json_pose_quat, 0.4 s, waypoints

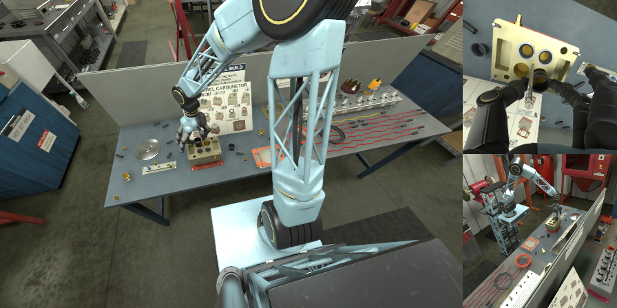R 551 250 974, -1 4 -100, -27 96 4, 36, tips 0 -30 176, 30 94 176, 0 29 178, -30 96 176. Base. Camera 9 188 1614, 54 -12 -83, -22 -98 0
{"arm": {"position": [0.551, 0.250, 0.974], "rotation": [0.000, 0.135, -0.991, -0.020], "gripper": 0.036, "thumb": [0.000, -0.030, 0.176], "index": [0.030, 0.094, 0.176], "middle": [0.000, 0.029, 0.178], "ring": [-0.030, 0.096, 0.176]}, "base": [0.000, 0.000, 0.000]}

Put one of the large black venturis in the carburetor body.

{"arm": {"position": [0.550, 0.249, 0.967], "gripper": 0.022, "thumb": [0.000, -0.021, 0.173], "middle": [0.000, 0.014, 0.173]}}
